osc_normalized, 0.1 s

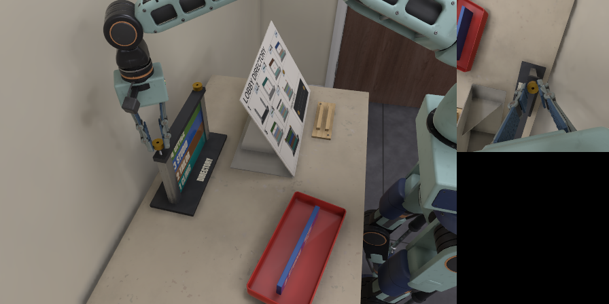R 672 142 248, 0 1 -100, 86 51 0, 25. Base. Camera 309 646 812, 24 -65 -72, -96 -29 -7

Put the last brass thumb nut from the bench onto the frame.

[0.000, 0.000, -0.023, 0.000, 0.000, 0.000, 1.00, 0.000, 0.000, 0.000]
